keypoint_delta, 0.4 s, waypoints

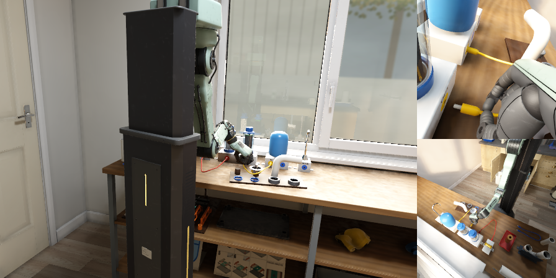R 232 515 1558, 7 96 27, 89 7 -46, 0, tips 22 46 130, 25 64 132, 8 54 75, -14 51 67. Base. Camera 542, 1 23 97, 100 -4 0

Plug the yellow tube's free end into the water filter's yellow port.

R500500500496500501504501497t503515491i503486491m500500500r500500500 B500500500
